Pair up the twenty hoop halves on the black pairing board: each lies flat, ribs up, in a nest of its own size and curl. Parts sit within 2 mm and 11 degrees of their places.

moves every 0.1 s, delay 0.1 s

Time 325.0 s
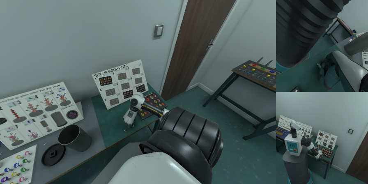C547 R488666323500600500446500416000t518537606i519554607m506543572r490540564l479539558e562619300 E452547

Rm500500497r500500497l500500498
Rt500501500i500499500m500500497l500501498
Rr500501498
hold
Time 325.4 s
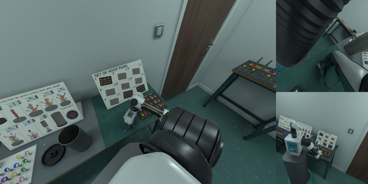C547 R488666323500600500446500416000t518536606i519553607m506543568r490540561l479540555e562619299 E452547

Rt500502499i500498499
R499498499
R499496499
R499494499
R499492500
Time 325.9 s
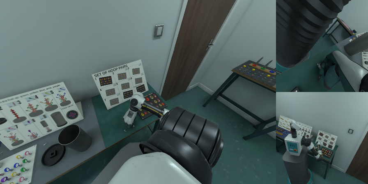C547 R488666323500600500446500416000t518536606i519553607m506543568r490541560l479540555e562618300 E452547

R499490500
R499489499
R499492499
hold
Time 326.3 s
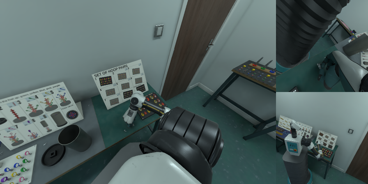C547 R488663323500600500446500416000t518536606i519553607m506543568r490541560l479540555e564616302 E452547

hold
hold
R501495504500501500500
R504490509
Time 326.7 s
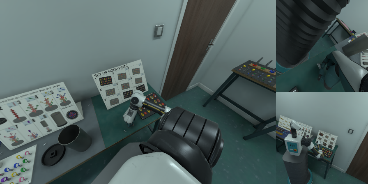C547 R488662323500600500446500416000t518536606i519553607m506543568r490541560l479540555e564616302 E452547

R509488519500502500500
R514489528500503500500
R520491538500505500500
R522492543500505500500
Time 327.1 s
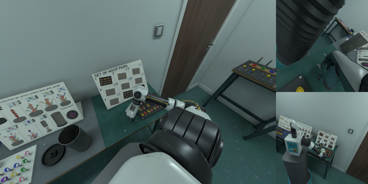C547 R492658330500600500444500417000t518536606i519553607m506543568r490541560l479540555e570606312 E452547

R524493546500505500500
R524493547500505500500
R524494547500505500500
R523494546500505500500
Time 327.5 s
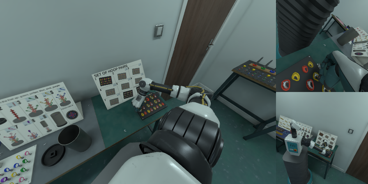C547 R503655350500600499437499422000t518537606i519553607m506543568r490541560l479540555e574589322 E452547

R524494546501505500500
R524494545501505499500
R523496543500505499500
R521499539500504499500
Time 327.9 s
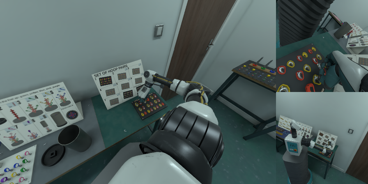C547 R511654367500600500432500426000t518537606i519553607m506543568r490541560l479540555e571586326 E452547

R516504531501503500500
R511508520501502500500t500503499m500501500
R506508510i500497499m500501499l500500499
R502505504500501499500r500501499
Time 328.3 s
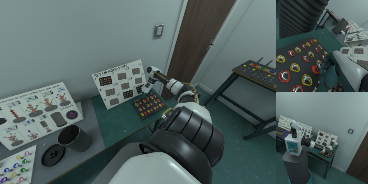C547 R519656381499600499429499430000t518537606i519553607m506544568r490541560l479540555e563592328 E452547

R500502500i500498499
Rt501502499
Rm500500501l500500501
Rr500500501
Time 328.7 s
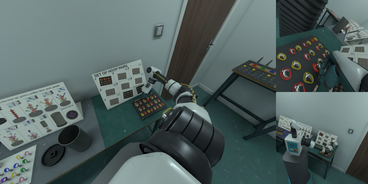C547 R519657382500600499428500430000t518537606i519553608m506544567r490542559l478540554e561594329 E452547

hold
hold
hold
hold
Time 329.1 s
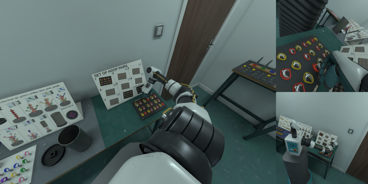C547 R519657382500600499428500430000t518537606i519553608m506544568r490542560l478540555e561594329 E452547

R500497498
hold
hold
R500498499
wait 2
R501503498
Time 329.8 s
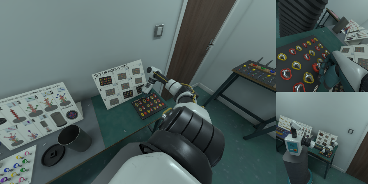C547 R519657381500600499428500430000t518537606i519553608m506544568r490542560l478540555e562593329 E452547

R502507497501500500500
R502509496
R501508496
R501506497
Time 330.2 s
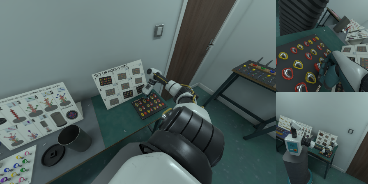C547 R520660381500600500428500430000t518537606i519553608m506544568r490542560l478540555e562594328 E452547

R500504498
hold
R499500499
hold
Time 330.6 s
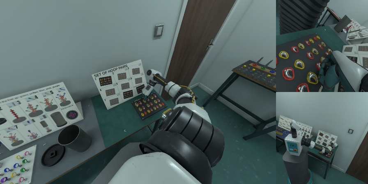C547 R520662381500600500428500430000t518537606i519553608m506544568r490542560l478540555e561596327 E452547

hold
hold
Rt499501499i500499499
Rt500500499i500499500
Rt500498500i500502500
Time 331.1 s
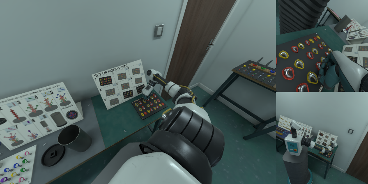C547 R520663381500600500428500430000t518537606i519553608m506544568r490542560l478540555e561596328 E452547

Rt500495501i499505500
Rt500495501
Rt500498500i499506500m500500502r500500502l500500502
hold
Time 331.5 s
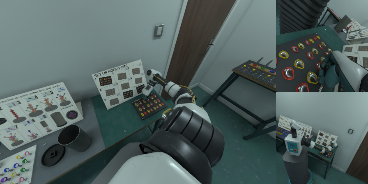C547 R520663381500600500428500430001t518534606i519556608m506544568r490542560l478540555e561596328 E452547

Rm500500502
Rm500500502r500499501l500499501
Ri500502500
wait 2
Ri500500501
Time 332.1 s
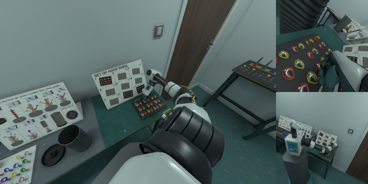C547 R520662381500600500428500430005t518533606i518562607m506544571r490541563l478539557e561596328 E452547

Rt500498500i500501500r500500501
R500496498m500500502r500500502l501500501
R500493499i499502500l501500502
R500489499r500500502
R499486499m500500502
R495482498501502500500
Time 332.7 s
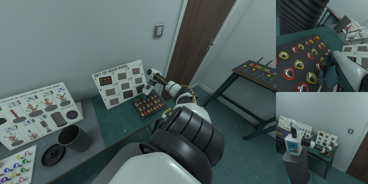C547 R520661381500600500428500430007t518531606i518563607m506544573r490541565l479539559e562594328 E452547

R490480499501504500500
R480481499500505501500
R470483500500506501500
R462484499501507501500
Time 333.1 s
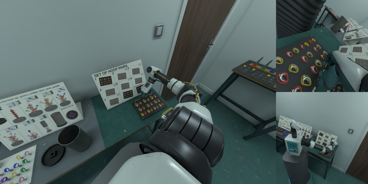C547 R516654381500600501425501434007t518531606i518564608m506544574r490541566l479539559e564591329 E452547

R459485499501507501500
R462486500501507501500
R468488500501506501500
R476490500501504500500
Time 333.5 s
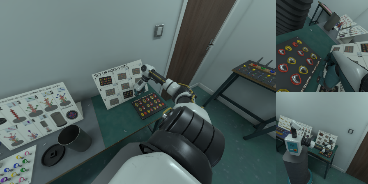C547 R501648381499600502419500441007t518531606i518564608m506544574r490541566l479539559e559595329 E452547

R483493499501503500500
R490495499
hold
hold
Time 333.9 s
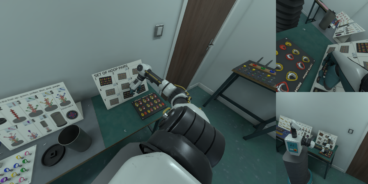C547 R494646381499600503416501445008t518531606i518564608m506544574r490541566l479539559e555598329 E452547

hold
hold
B500501500
B501507497
B503519492
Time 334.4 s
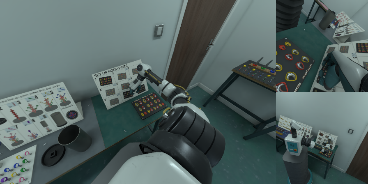C547 R494646381499600503416501445008t518531606i518564608m506544574r490541566l479539559e555598329 E452547

R498497497500500500500 B505533486
B507545481
B508554477
B509559475
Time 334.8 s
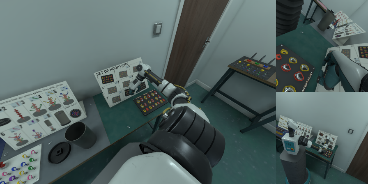C547 R492645380499600502417500445008t518531606i518564608m506544574r490541566l479539559e555598330 E452547

B510562473
B510559474
B509554477
B507547480
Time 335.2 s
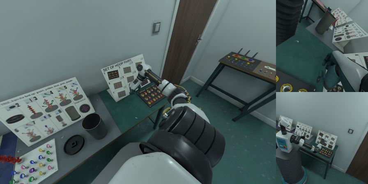C547 R494645382499600503417500445008t518531606i518564608m506544574r490541566l479539559e555598330 E452547

B505536485
B504523490
B502510495
hold
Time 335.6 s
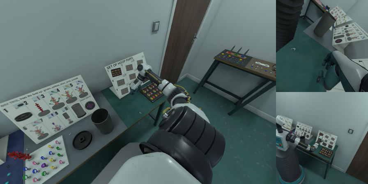C547 R495645383499600503416501445008t518531606i518564608m506544574r490541566l479539559e557598332 E452547

R502500501
hold
hold
hold
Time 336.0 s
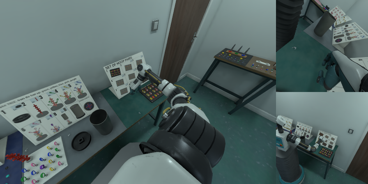C547 R493646381498600502416500445008t518531606i518564608m506544574r490541566l479539559e554598329 E452547

hold
hold
hold
hold
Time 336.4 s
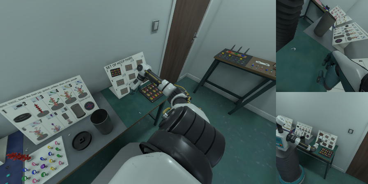C547 R494646382499600503417500445008t518531606i518564608m506544574r490541566l479539559e555598329 E452547

hold
R492496496500501500500
R483494494500503500500
R472491492500505500500
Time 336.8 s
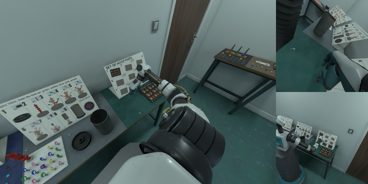C547 R492645381499600502416500446008t518531606i518564608m506544574r490541566l479539559e554598329 E452547

R464489490499507499500
R454487488498508498500
R448487487497509498500
R444489489497510499500
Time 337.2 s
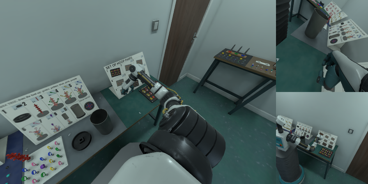C547 R476641377500600500411500454008t518531606i518564608m506544574r490541566l479539559e545604328 E452547

R443494492498510499500
R443499496499510499500
R443504500500510500500
R445508504502511501500
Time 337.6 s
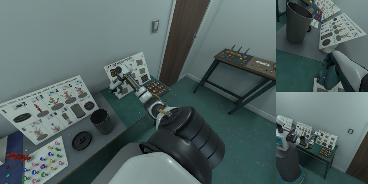C547 R454640375502600497405500467008t518531606i518564608m506544574r490541566l479539559e522611325 E452547

R446513507505511501500
R448516509507511501500
R449519510508511502500
R452520510508510502500
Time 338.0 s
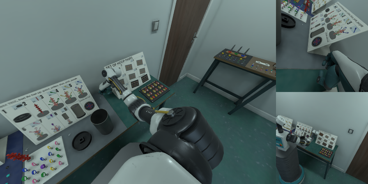C547 R432646378500600502402501482008t518531606i518564608m506544574r490541566l479539559e500611320 E452547

R457521510507509501500
R468520508505508500500
R480518505504506500500
R490513503503504501500
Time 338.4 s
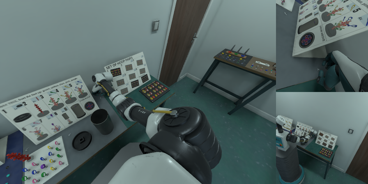C547 R416655382500600508400501494008t518531606i518564608m506544574r490541566l479539559e486605317 E452547

R496507501
R499502500
R500500499501501500500
hold
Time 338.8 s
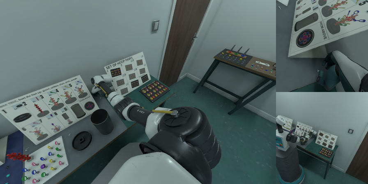C547 R414658383500599510400500496008t518531606i518564608m506544574r490541566l479539559e483603317 E452547

hold
hold
R501505502500501500500
R500511505500502500500
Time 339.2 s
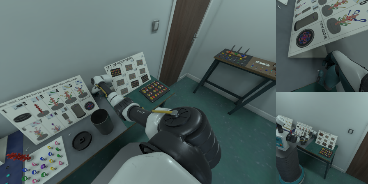C547 R414658383500599511400500497008t518531606i518564608m506544574r490541566l479539559e483603317 E452547

R500513506500502501500
R500511505501502501500
R501509503
R500507500
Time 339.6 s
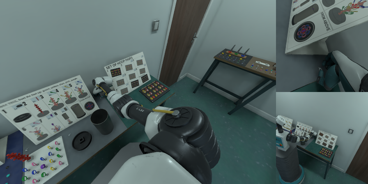C547 R414663386500599510400500500008t518531606i518564608m506544574r490541566l479539559e482600319 E452547

R500504499500500500500
R500502498
hold
hold
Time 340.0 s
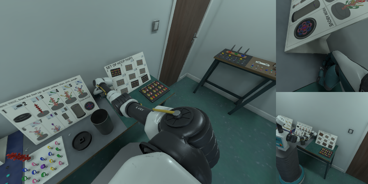C547 R414666386500599510400500500007t518531606i518563608m506544574r490541566l479539559e480598320 E452547

Ri500499501
hold
R501499498
hold
hold
Rt500505500i501495500
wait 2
Ri500495500
Ri500495500
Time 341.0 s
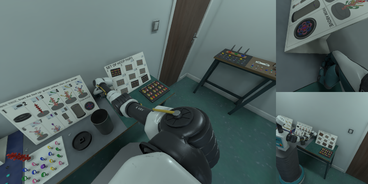C547 R414666386500599510400499500001t518535606i519559608m506544574r490541566l479539559e480598320 E452547

Rt500497500i499500500
R502500498t500499499i500499499m500500498r500500499l500500499
Ri500500499m500500497r500500498l500500498
Rt500502500i501497500r500500497
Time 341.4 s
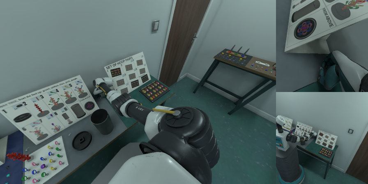C547 R414666386500599510400500500001t518535606i518557608m506544574r490541566l479539559e481598320 E452547

Rm500500497l500501498
Rt500501500i500498500r500500498
hold
Rt500501499i500498499l501500499
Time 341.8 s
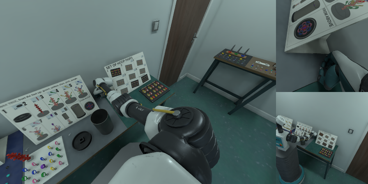C547 R414666386499599511400499500000t518535606i519557608m506544571r490541563l478540557e481598320 E452547

Rm500500499
R501499498
R501498498
R503498497500501500500
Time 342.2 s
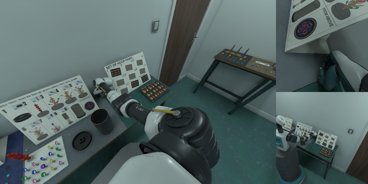C547 R414666386500599510400500500000t518535605i519557607m506544569r491541562l479540556e481598320 E452547

R505498496
R508498494500502500500
R510498493500503500500
R513498492500503500500i500499500
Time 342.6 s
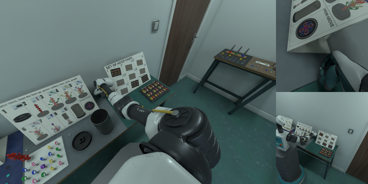C547 R416666385500599510400500502000t518536605i519556607m506544569r491541562l479540556e483602318 E452547

R515498490501503500500
R518498488
R519498487500501500500t500501501i500499500
R520498487
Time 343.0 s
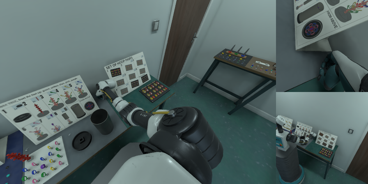C547 R421666382500599511400500506000t518536605i519555607m506544569r491541562l479540556e491612313 E452547

R520499487500499500500t500501500
R520499487500497500500
R520499487499495500500i500498499
R520499487499493500500t500501500
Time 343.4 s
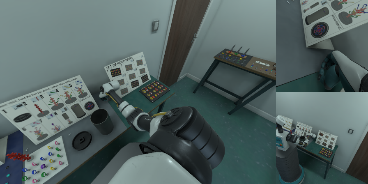C547 R429666377500599511400499504000t518537605i519555608m506544569r491541562l479540556e499619309 E452547

R520499487500491500500
R520499487500490500500
R521499488500489499500
R520498490500488500500i500499500
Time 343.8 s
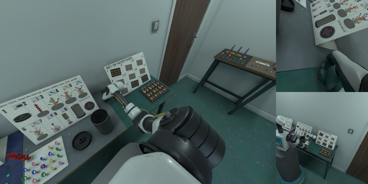C547 R436666373499599511400499495000t518537605i519555607m506544569r491541562l479540556e508622307 E452547

R520498491500487500500i500499500
R520498492500486500500t499504501i500497501m500500505r500500504l500499504
R520499493499486500500
R520498495499486500500t500504501m500500505
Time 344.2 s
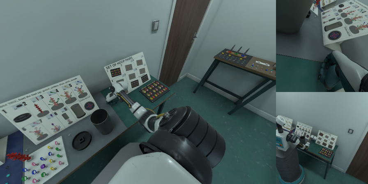C547 R445666369497599511403500475000t518538606i519553607m506544570r491540562l479540556e516623309 E452547

R520499496500487500500t500500499i500499499
R519499498500488500500t501502498i501497498m500500499r499500499l500500499
R512499499500492500500m500500497r499500497l500500498
Rl500500497
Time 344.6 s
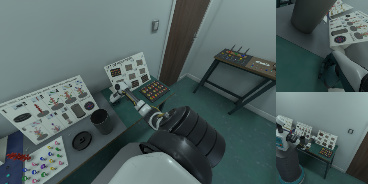C547 R453666368495599510409500458000t517540606i519552608m507544574r490541566l479539559e523622312 E452547

R500499499m500500497r500500497
Rl500501498
R500498499r500501499
R503498499500498500500m500500499
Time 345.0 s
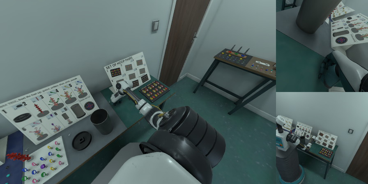C547 R454666368494599510411499455000t518540606i520552608m507544570r490540562l478539556e524621313 E452547

R506498499500495499500
R513498500500492499500
R518498502500489500500
R522498503500488500500
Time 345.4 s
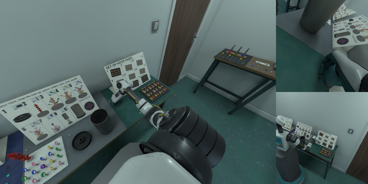C547 R457666368495599509414500450000t518540606i520552608m507544569r490541562l478540556e525620314 E452547

R523498504500488500500
R523498505500489500500t500501499
R522498506500490500500
R521498507500491500500
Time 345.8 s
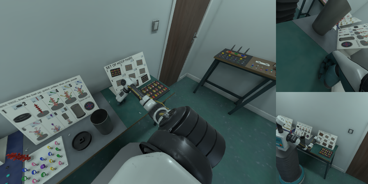C547 R466666370493599508423500436000t518540606i520552608m507544569r490541562l478540556e529617318 E452547

R521498507500492500500
R521498508500493499500
R521498508500493499500
R519498509500494500500
